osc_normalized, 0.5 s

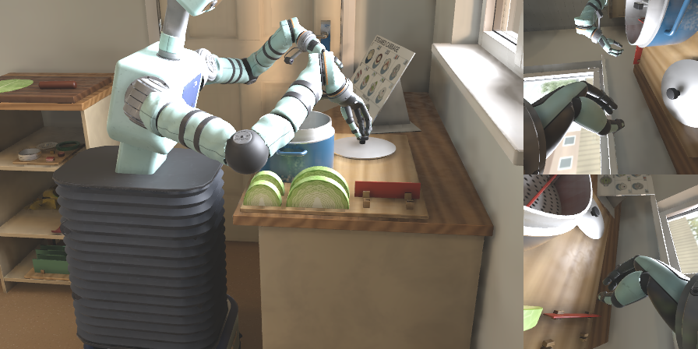R 611 -119 159, 32 -19 -93, 50 86 0, 14, tips 13 26 105, 18 53 105, 4 52 105. L 540 260 244, 77 0 -64, -22 94 -25, 20, tips 13 -23 104, 17 -56 106, 3 -56 106. Base. Camera 578 -1464 589, -15 92 -37, 99 15 -3

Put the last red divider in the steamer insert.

[0.251, -0.236, -0.245, 0.006, 0.000, 0.542, 0.66, 0.000, 0.000, 0.000, 0.000, 0.000, 0.000, 0.000, 0.000, 0.000, 0.000, 0.000, 0.000, 0.000, 0.000, 0.000, 0.50, 0.000, 0.000, 0.000, 0.000, 0.000, 0.000, 0.000, 0.000, 0.000, 0.000, 0.000, 0.000]
